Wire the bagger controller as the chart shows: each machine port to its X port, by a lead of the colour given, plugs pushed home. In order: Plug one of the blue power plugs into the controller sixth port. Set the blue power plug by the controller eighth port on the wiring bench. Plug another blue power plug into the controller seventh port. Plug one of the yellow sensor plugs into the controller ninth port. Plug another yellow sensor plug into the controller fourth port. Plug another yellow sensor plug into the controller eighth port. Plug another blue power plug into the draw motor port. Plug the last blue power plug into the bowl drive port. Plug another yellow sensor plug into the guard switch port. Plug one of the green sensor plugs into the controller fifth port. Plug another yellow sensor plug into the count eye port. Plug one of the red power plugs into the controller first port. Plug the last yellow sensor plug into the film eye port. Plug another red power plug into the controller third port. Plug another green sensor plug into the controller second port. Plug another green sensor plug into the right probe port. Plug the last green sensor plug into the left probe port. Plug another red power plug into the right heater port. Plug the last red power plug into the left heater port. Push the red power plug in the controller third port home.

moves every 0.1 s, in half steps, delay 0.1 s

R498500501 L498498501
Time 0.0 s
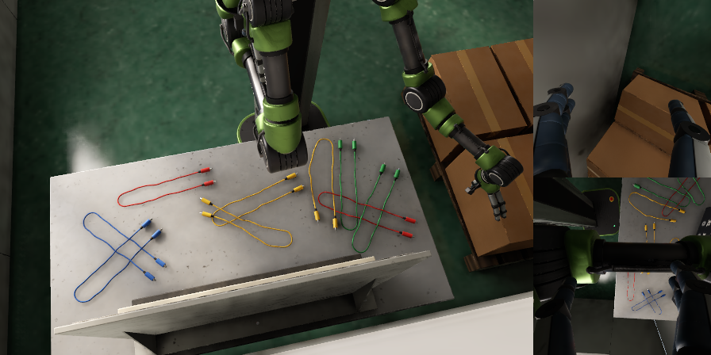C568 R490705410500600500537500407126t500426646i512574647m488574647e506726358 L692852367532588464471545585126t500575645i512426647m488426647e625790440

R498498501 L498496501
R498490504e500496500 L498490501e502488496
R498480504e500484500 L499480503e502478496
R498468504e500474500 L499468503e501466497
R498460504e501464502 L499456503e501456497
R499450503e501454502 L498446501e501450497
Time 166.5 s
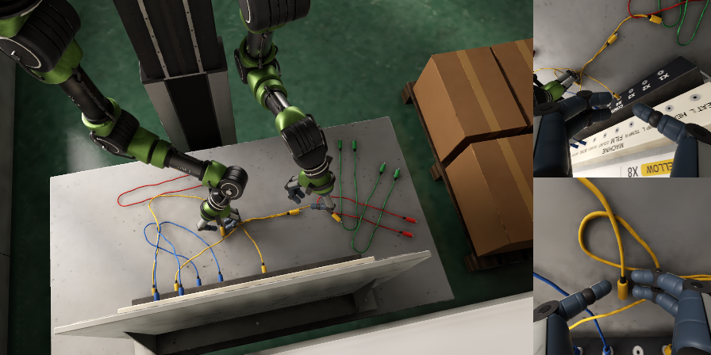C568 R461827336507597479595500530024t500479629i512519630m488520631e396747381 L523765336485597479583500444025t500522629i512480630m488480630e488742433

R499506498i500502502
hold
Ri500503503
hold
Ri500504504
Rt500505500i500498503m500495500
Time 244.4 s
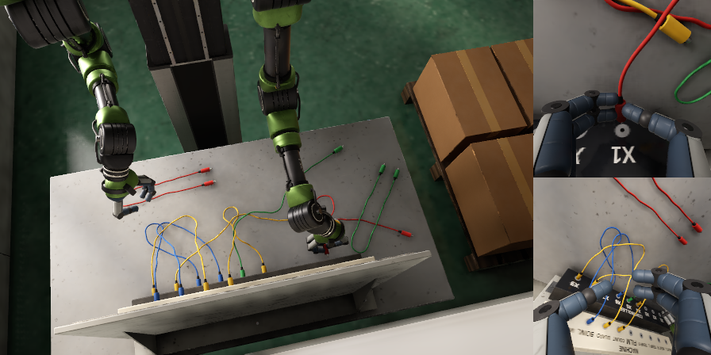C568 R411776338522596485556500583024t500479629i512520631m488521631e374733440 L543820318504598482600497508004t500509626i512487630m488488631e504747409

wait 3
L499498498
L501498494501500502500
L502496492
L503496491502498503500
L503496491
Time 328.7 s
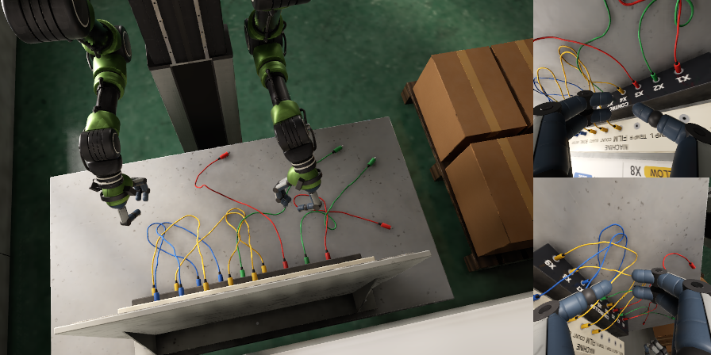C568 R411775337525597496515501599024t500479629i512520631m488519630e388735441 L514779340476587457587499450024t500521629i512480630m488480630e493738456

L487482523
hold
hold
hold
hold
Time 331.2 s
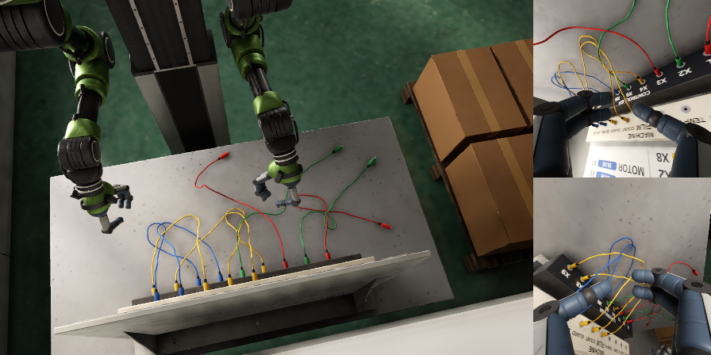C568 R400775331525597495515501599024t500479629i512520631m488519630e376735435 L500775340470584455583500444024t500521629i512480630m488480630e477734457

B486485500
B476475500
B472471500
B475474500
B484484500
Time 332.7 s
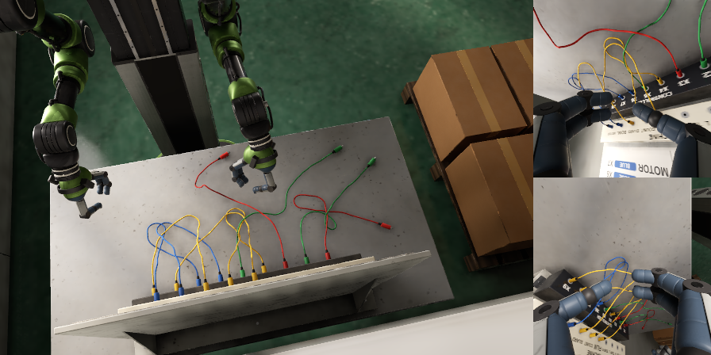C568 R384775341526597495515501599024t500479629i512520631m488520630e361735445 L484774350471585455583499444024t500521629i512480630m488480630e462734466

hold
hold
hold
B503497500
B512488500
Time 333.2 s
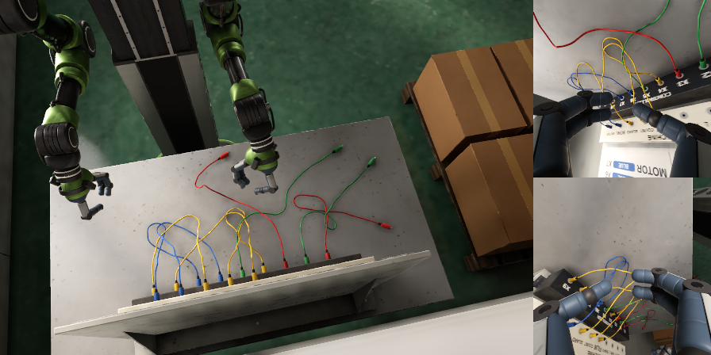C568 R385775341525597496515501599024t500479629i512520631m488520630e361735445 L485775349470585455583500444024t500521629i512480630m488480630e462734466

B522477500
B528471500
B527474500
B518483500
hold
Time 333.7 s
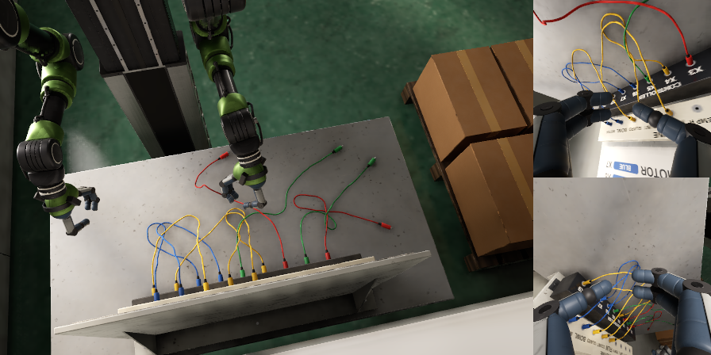C568 R376775327525597496515500599024t500479629i512520631m488520630e353735432 L476775336471585456583500444024t500521629i512480630m488480630e454734453

hold
hold
hold
hold
hold
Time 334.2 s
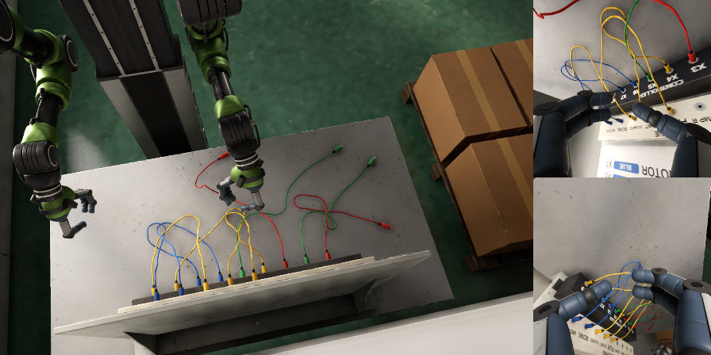C568 R376774328525597495515501599024t500479629i512520631m488520630e351735431 L476774337470584455583500445024t500521629i512480630m488480630e452734452

hold
hold
hold
hold
hold
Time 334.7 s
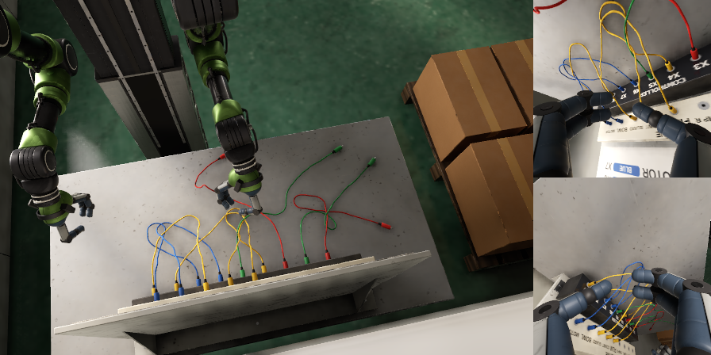C568 R374775326525597496515500599024t500479629i512520631m488520630e351735430 L475775334471585456583500444024t500521629i512480630m488480630e452734452

hold
hold
L517506493502498499500
L540510492502494499500
L565518492505482497500
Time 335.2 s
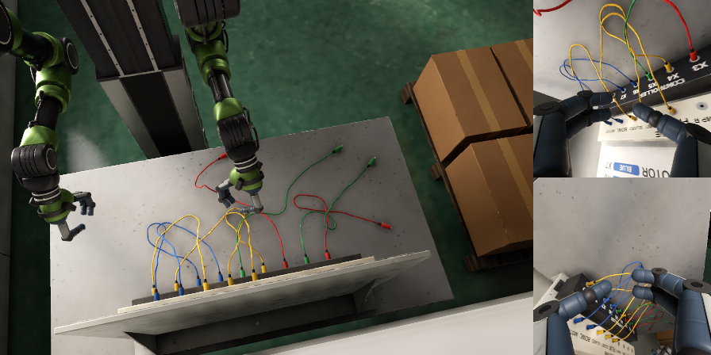C568 R375775326525597496515501599024t500479629i512520631m488520630e352735430 L476775335471585455583500445024t500521629i512480630m488480630e452734451

L578522497509472496500
L578522500513462494500
L573520503515456494500
L567518505515454494500
L563516510515452494500
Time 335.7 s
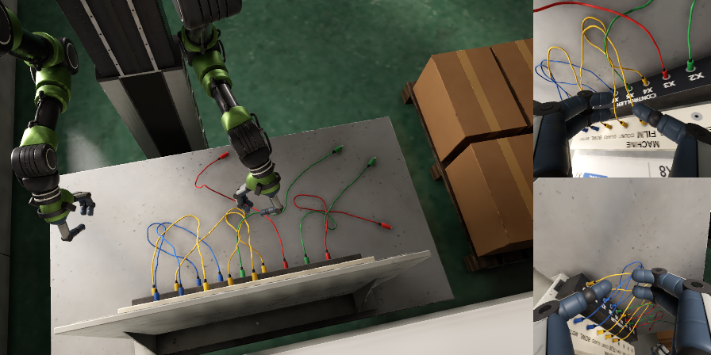C568 R375775326525597496515501599024t500479629i512520631m488520630e352735430 L490779334481588456592501462024t500521629i512480630m488480630e449738443

L561516511517452496500
L559516515518452498500
L559516515518452498500
L560516517516452499500
L560516520516454501500
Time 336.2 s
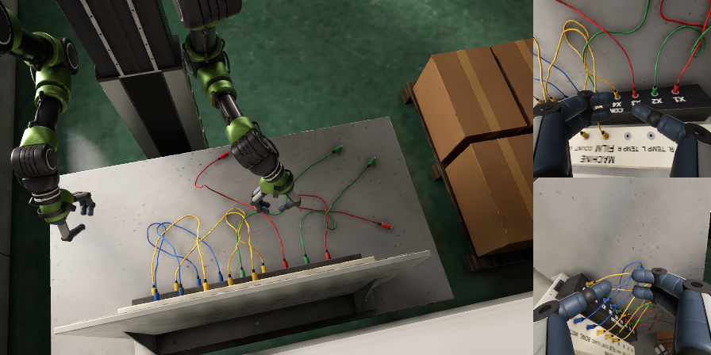C568 R375775326525597496515501599024t500479629i512520631m488520630e352735430 L503783336497593463600501495024t500521629i512480630m488480630e453741436

L560516520516452501500
L559516523514452503500
L559518523514452503500
L559518525512452504500
L559518525511452505500
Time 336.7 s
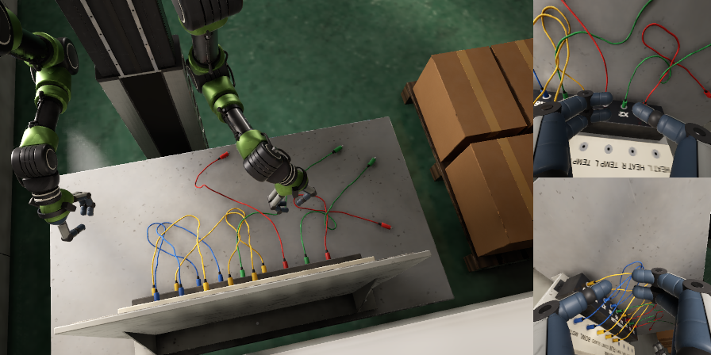C568 R375775326525597496515501599024t500479629i512520631m488520630e352735430 L516786341506596473596502529024t500521629i512480630m488480630e456745426

L559516525511452505500
L557516526509452506500
L558516528509452506500
L558518531506450505500
L558518531505450504500
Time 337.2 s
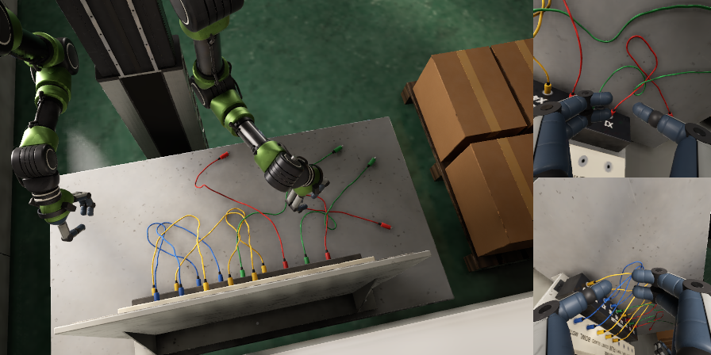C568 R375775326525597496515501599024t500479629i512520631m488520630e352735430 L528790346510598483580502560024t500521629i512480630m488480630e460747415

L558518531505450504500
L558516531503450505500
L559516533502450503500
L557516534502450503500
L557516534501452502500
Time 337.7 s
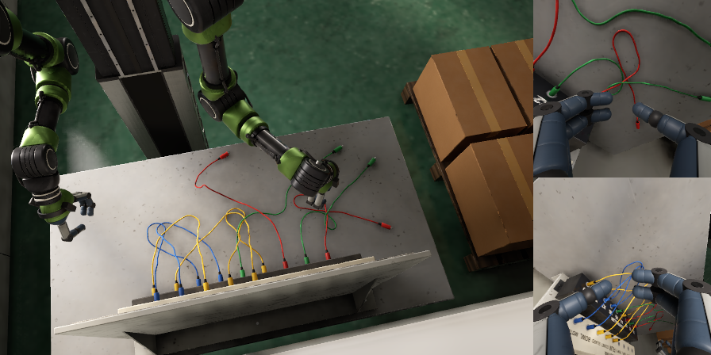C568 R375775326525597496515501599024t500479629i512520631m488520630e352735430 L541794353511599489553503584024t500521629i512480630m488480630e466747406

L557516534501452502500
L557516534500450500500
L555516535500450500500
L555516538499450498500
L556518539498452497500
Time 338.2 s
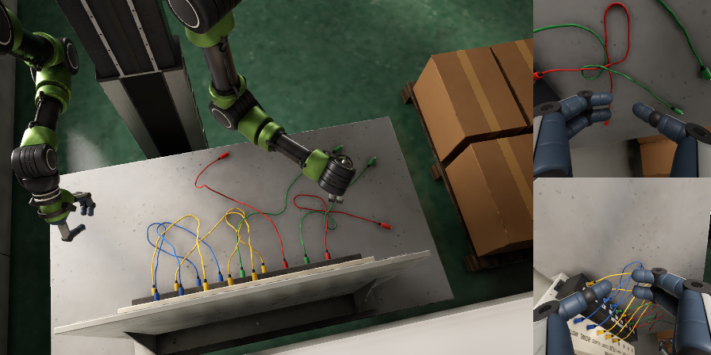C568 R375775326525597496515501599024t500479629i512520631m488520630e352735430 L553798359513599494521503598024t500521629i512480630m488480630e474747399

L557518541497452492500
L555518542496452491500
L554516543495452489500
L554516543494452487500
L551516545494452487500
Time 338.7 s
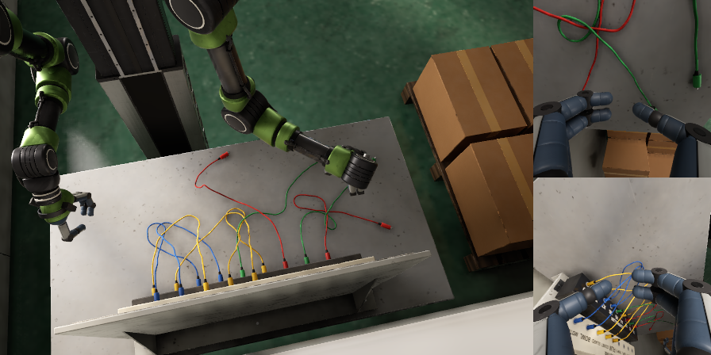C568 R375775326525597496515501599024t500479629i512520631m488520630e352735430 L565802368519598497486506599024t500521629i512480630m488480630e483746396

L549516547497452488500
L547514550497452488500
L545514554498452489500
L541514559498452489500
L541520567501454494500
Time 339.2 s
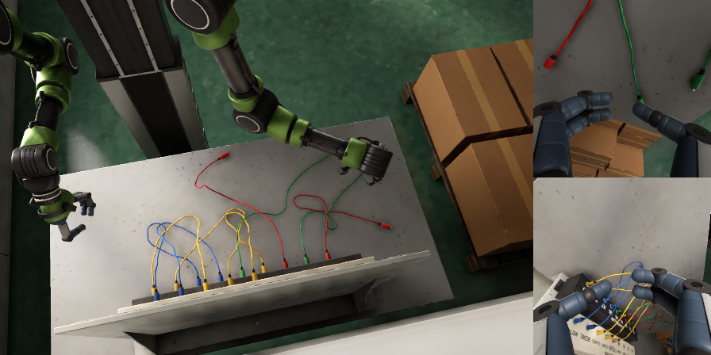C568 R375775326525597496515501599024t500479629i512520631m488520630e352735430 L576805378528596502454512588024t500521629i512480630m488480630e490744395

L540524569503458501500
L536532560507466510500
L529534546507474514500
L516526528506484513500
hold
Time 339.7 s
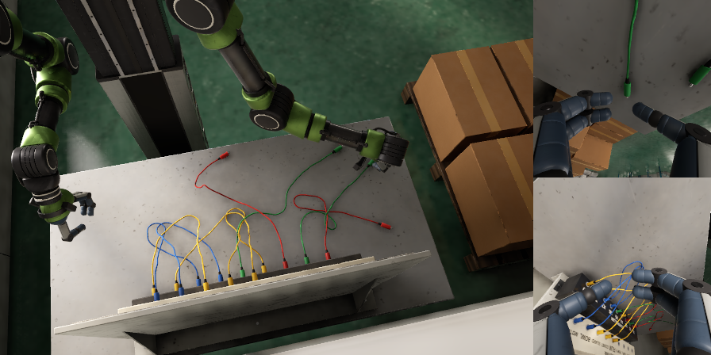C568 R375775326525597496515501599024t500479629i512520631m488520630e352735430 L584811390524596512431508572024t500521629i512480630m488480630e501740395

hold
hold
hold
hold
hold
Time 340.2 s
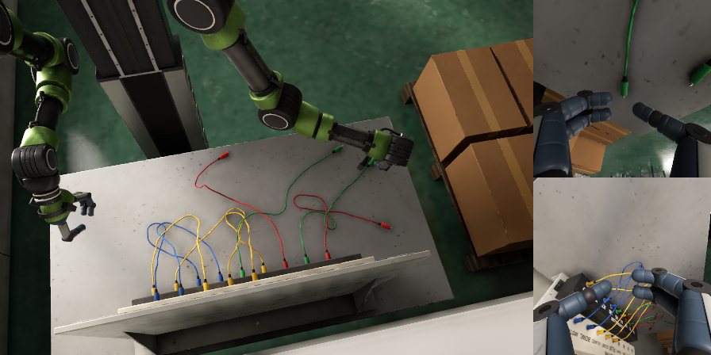C568 R375775326525597496515501599024t500479629i512520631m488520630e352735430 L585813392520597514428505569024t500521629i512480630m488480630e505738395

hold
L497498499
hold
hold
L501520502502496503500
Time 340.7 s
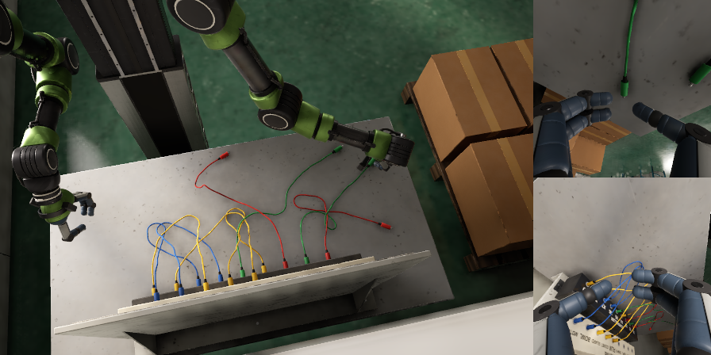C568 R375775326525597496515501599024t500479629i512520631m488520630e352735430 L585813392520597514428505569024t500521629i512480630m488480630e505738395

L504542502503492508500
L504556502503488508500
L502556503503490508500
L499548503
L498538501
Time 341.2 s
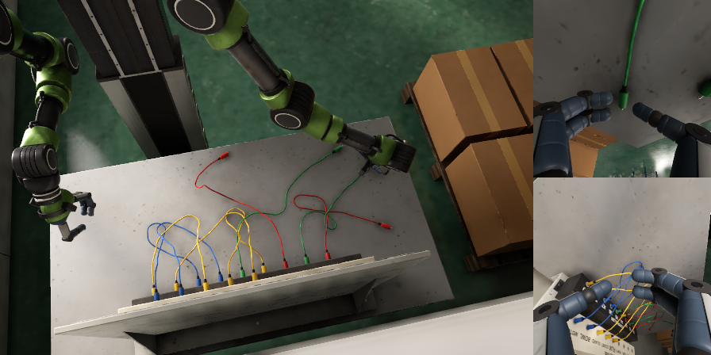C568 R375775326525597496515501599024t500479629i512520631m488520630e352735430 L586822392515597517424500565024t500521629i512480630m488480630e513734393

L498528501
L496520501
L498512501
hold
hold
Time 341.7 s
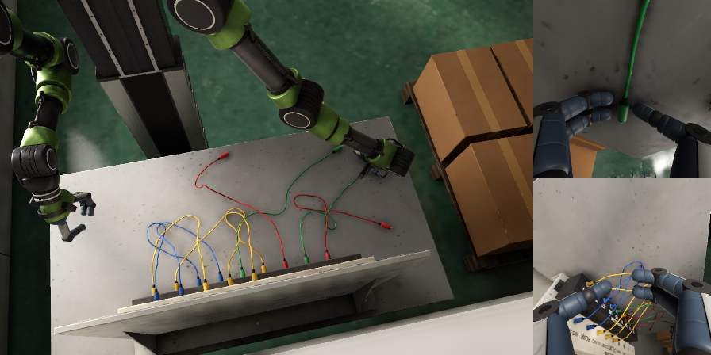C568 R375775326525597496515501599024t500479629i512520631m488520630e352735430 L586828392515597517424500565024t500521629i512481630m488480630e519730391

Li500499501
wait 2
Lt500495500i500504501m500505500
hold
Li500504501m500505500
Lt500496500i500504501m500505500
Lt500496500i500504501m500505500
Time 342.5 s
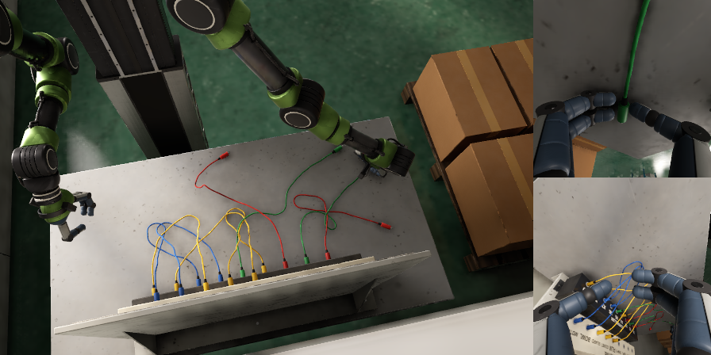C568 R375775326525597496515501599024t500479629i512520631m488520630e352735430 L586828392515597517424500565016t500517629i512484630m488484630e519730391

Lt500496500i500504501m500505500
Lt500500501i500504501m500500501
Li500504501m500499500
Lt500498499i500500501m500502499
Lt500494497i500502499m500506497
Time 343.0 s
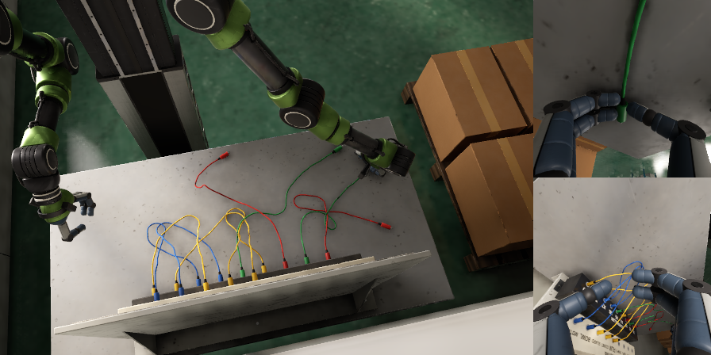C568 R375775326525597496515501599024t500479629i512520631m488520630e352735430 L586828392515597517424500565009t500514629i512490630m488487631e519730391

Lt500490494i500504497m500508496
Lt500490494i500505497m500508496
Li500506497
hold
Lm500509496
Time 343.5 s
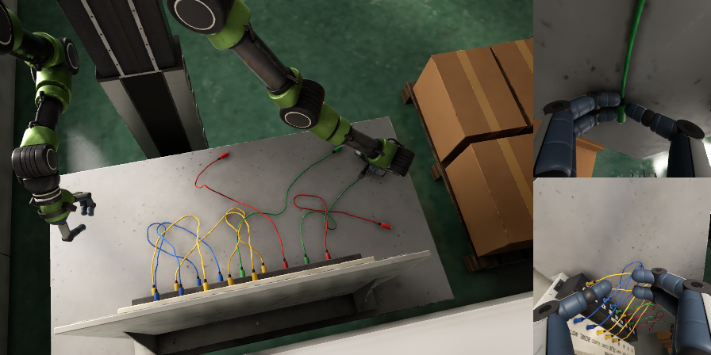C568 R375775326525597496515501599024t500479629i512520631m488520630e352735430 L586828392515597517424500565006t500511628i512490629m488488631e519730391

hold
hold
L496484501t500487492i500510495m500512493
L496466501t500484488i500513493m500515491
L496442498500502500500t500484488m500516490
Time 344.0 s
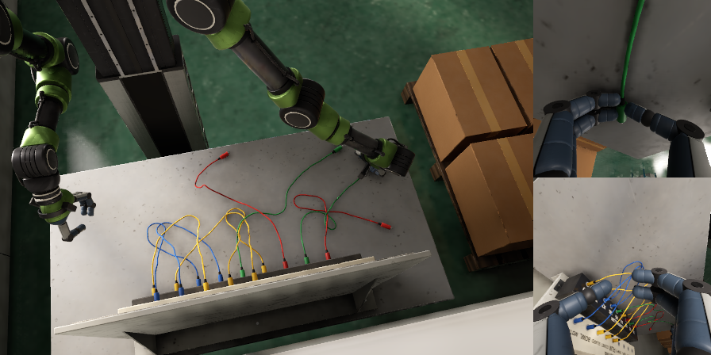C568 R375775326525597496515501599024t500479629i512520631m488520630e352735430 L586827392514597517424500565005t500511628i512490629m488488631e519730391

L493428497499506498500i500514492
L491426497497514492500t500487492i500513493m500515491
L489430495495522486500t500486490i500514492m500516490
L487430495494530485500
L484426494497538485500
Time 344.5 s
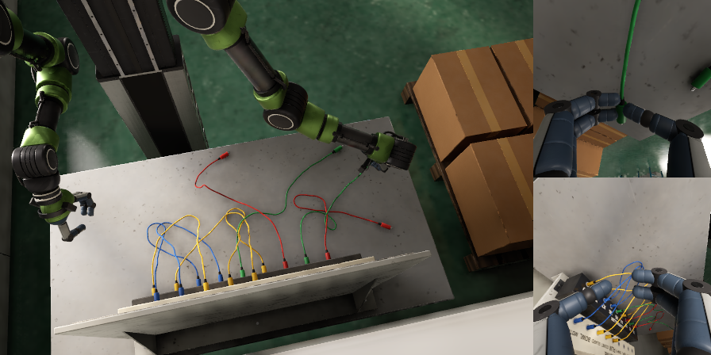C568 R375775326525597496515501599024t500479629i512520631m488520630e352735430 L585815391519597515428503570004t500509626i512489630m488488631e507737394

L483422492500544490500
L479422490503548493500
L470426484505548497500
L459430479506548498500
L446438474507548500500
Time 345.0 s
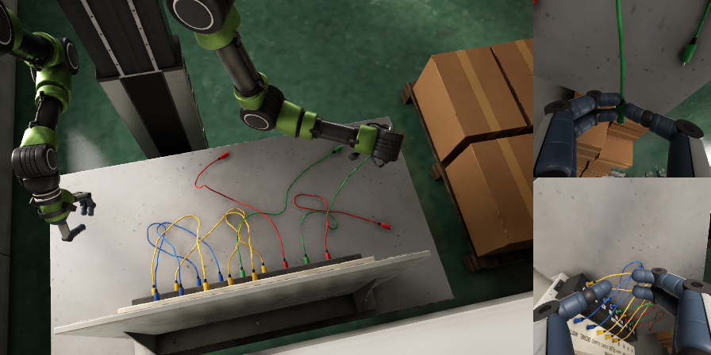C568 R375775326525597496515501599024t500479629i512520631m488520630e351735430 L582799389529596506453508588004t500509626i512490630m488488631e492743397

L436444471507548503500
L427452468508546504500
L421456467506546505500
L417462464507546507500
L415466464506548508500
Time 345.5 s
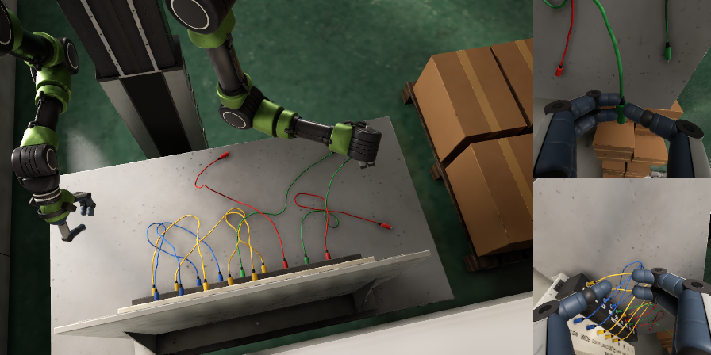C568 R375775326525597496515501599024t500479629i512520631m488520630e351735430 L569788382528596501485503599004t500509626i512490630m488488631e478747400

L411470462507548510500
L410474460504548509500
L411478462504546509500
L414480462502546506500
L417482464502548503500
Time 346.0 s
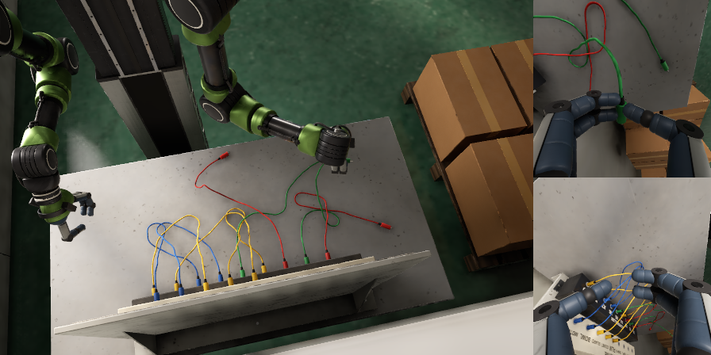C568 R375775326525597496515501599024t500479629i512520631m488520630e351735430 L550782374522597497519499598004t500509626i512490630m488488631e465747406

L420484465501548502500
L420486465501548502500
L422486461499548503500
L423488458499548503500t500487492i500513493m500515491
L425490454499548503500
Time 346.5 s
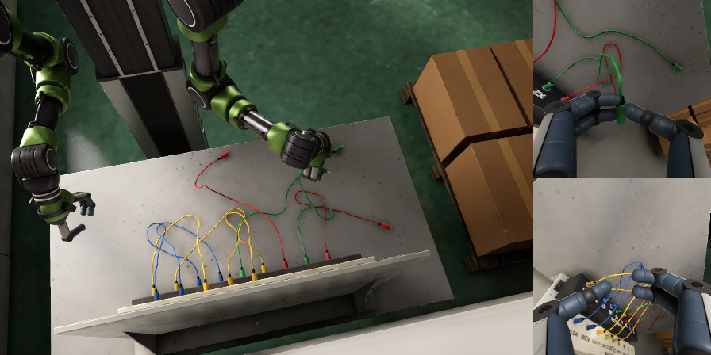C568 R375775326525597496515501599024t500479629i512520631m488520630e352735430 L534779366519598492551498586004t500509626i512490630m488488631e456746416

L428492452500548500500t500486490i500514491m500516490
L431492448500548500500
L434494446500548500500
L438496441499548503500
L441498436499548503500
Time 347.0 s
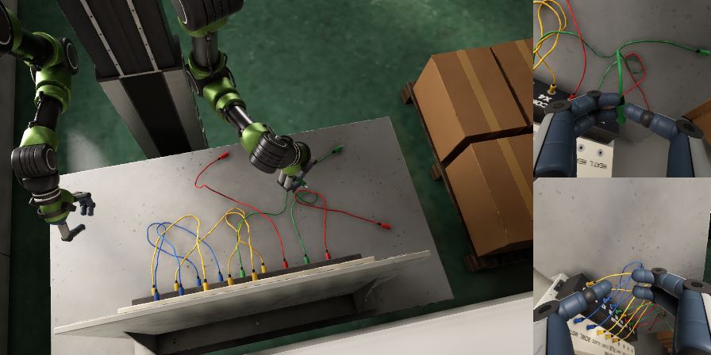C568 R375775326525597496515501599024t500479629i512520631m488520630e352735430 L519777356515598487577497563003t500509626i512490630m488488631e456745424

L446502432501548502500
L455504427500548500500t500487492i500513493m500515491
L460508421500548500500
L469512412498548501500t500489494i500510494m500513493
L475518403498548501500t500490495i500510494m500512493
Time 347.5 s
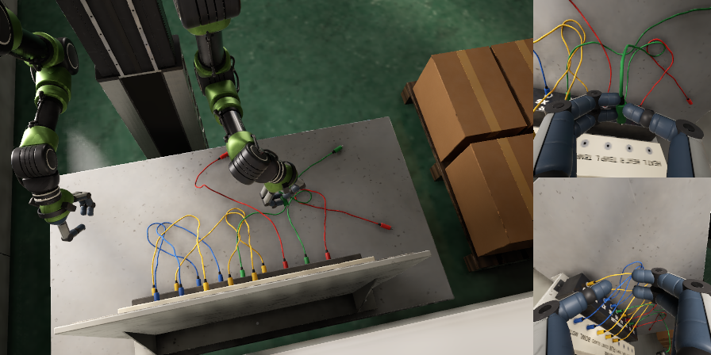C568 R375775326525597496515501599024t500479629i512520631m488520630e351735430 L508777341509598483594497534004t500510626i512490630m488489631e460745424

L482522389498538501500t500489493i500511493m500513492
L485528379500528500500t500490495i500509495m500511494
L491530380500516500500t500493497i500507496m500509495
L492532389t500495498i500505497m500507496
L497530407t500497500i500503498m500505497
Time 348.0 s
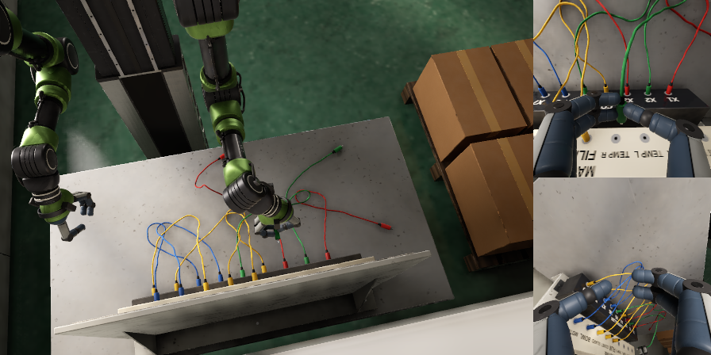C568 R375775326525597496515501599024t500479629i512520631m488520630e351735430 L504782319504598482600497509004t500510627i512490630m488489632e466747409

L498526426t500499501i500502499m500504498
L502522446
L503518462t500499500i500502500m500503499
L501512477t500498499
Lt500497501i500504501m500503501
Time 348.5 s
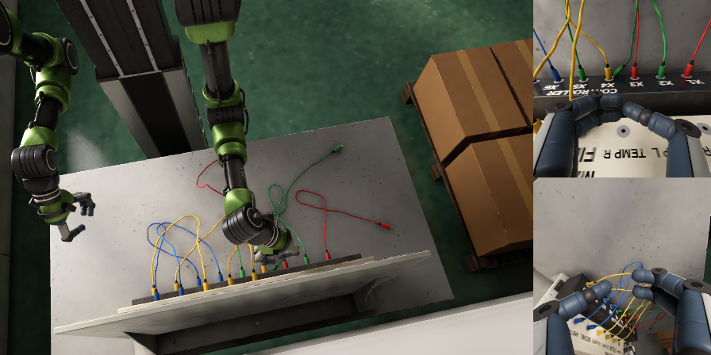C568 R375775326525597496515501599024t500479629i512520631m488520630e351735430 L503788303504598482600497507000t500509628i512492629m488493630e468747395

Lt500497502
Lt500500501i500500501m500500501
Lt500493495i500506496m500507496
Lt500486488i500512492m500512492
L499506506i500511493
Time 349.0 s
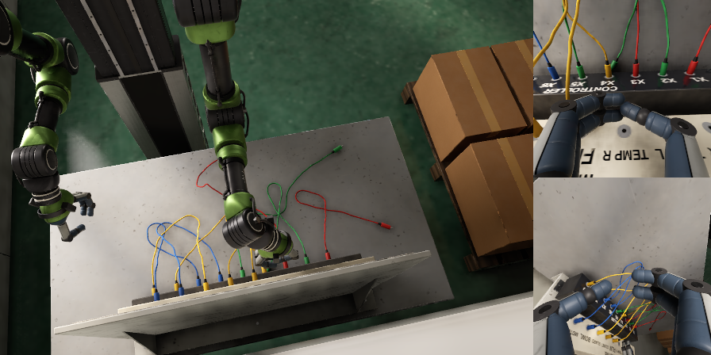C568 R375775326525597496515501599024t500479629i512520631m488520630e352735430 L503789301504598482600497507000t500506628i512495630m488496630e468747394

L497522517503502501500t500498497i500500498m500500498
L494544531506506501500t500512503i500488502m500488502
L492566544509512503500t500519504i500482503m500481503
L490584553512516504500t500517504m500484503
L490592556512518504500t500509502m500491501
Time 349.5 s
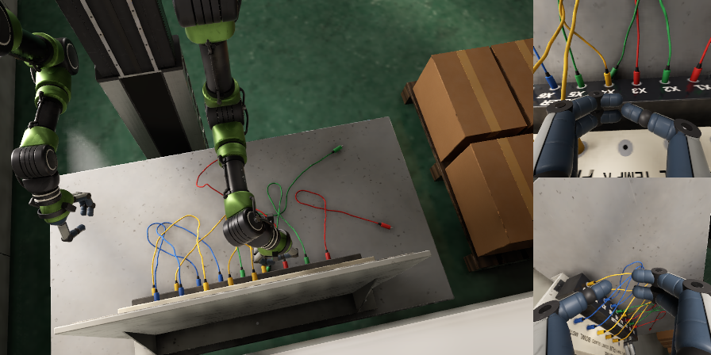C568 R375775326525597496515501599024t500479629i512520631m488520630e352735430 L503795305503599485600498504006t500512627i512489629m488489629e468747398

L492590552512516504500
L494578541508512502500
L496560529507508500500
L497536517
hold
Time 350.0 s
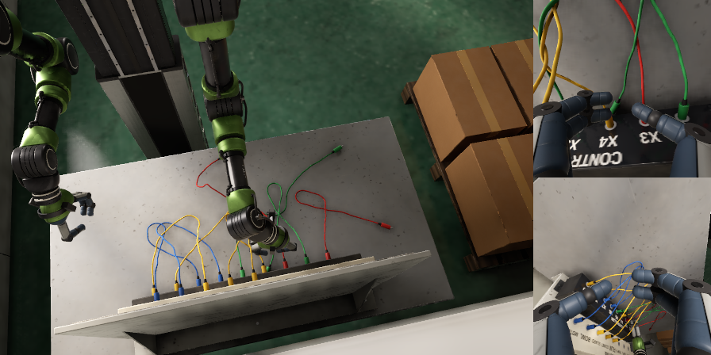C568 R375775326525597496515501599024t500479629i512520631m488520630e352735430 L501813315500600492600500494024t500521629i512480631m488480631e467747404

hold
hold
hold
L498518501t500499500i500501500m500501500
L500536500498500501500t500495497i500504498m500504498
L500548500t500498499i500502499m500502499
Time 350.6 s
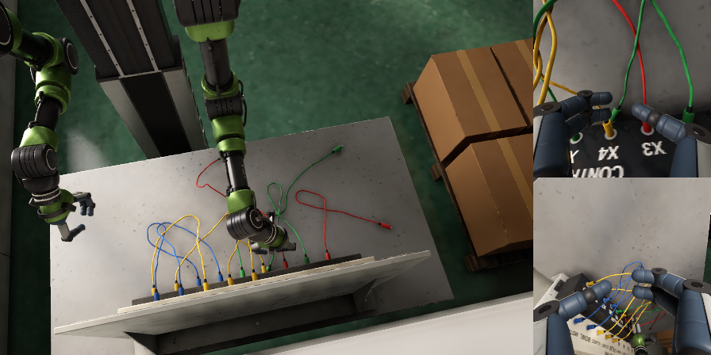C568 R375775326525597496515501599024t500479629i512520631m488520630e352735430 L501815315500600493600500493024t500520629i512480631m488480631e467747404

L500546500t500494497i500505498m500505498
L500540500t500502502i500500501m500500501
L498532501t500502502
L499526503m500497502
L499522503t500502502
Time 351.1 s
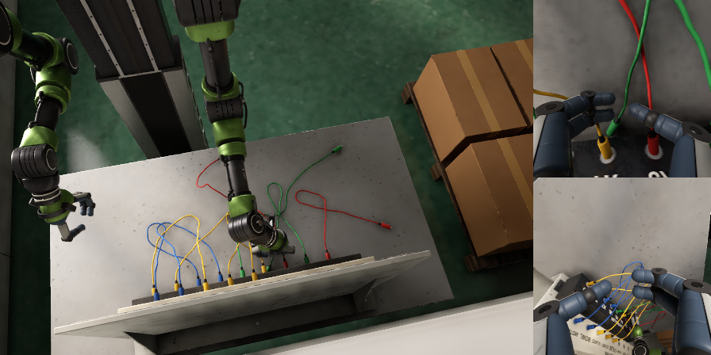C568 R375775326525597496515501599024t500479629i512520631m488520630e352735430 L501824315499600493600500493018t500518628i512483630m488483630e467747402

L499516503
Lt500502501m500499501
hold
hold
hold
